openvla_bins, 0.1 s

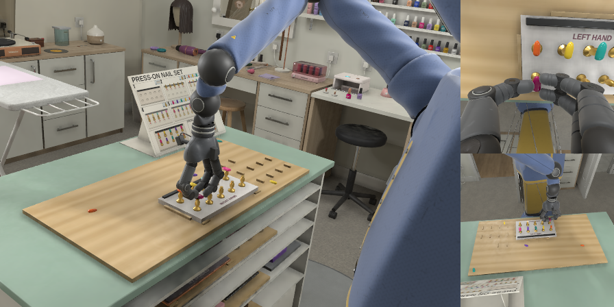R -87 114 1235, -9 92 37, 60 -25 76, 8, tips 0 -17 159, 15 13 160, -15 15 160. Base. Camera 1443, 9 -92 -37

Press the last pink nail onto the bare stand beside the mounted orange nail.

128 128 127 128 128 128 8 128 128 128 128 128 128 128 128 128 128 128 128
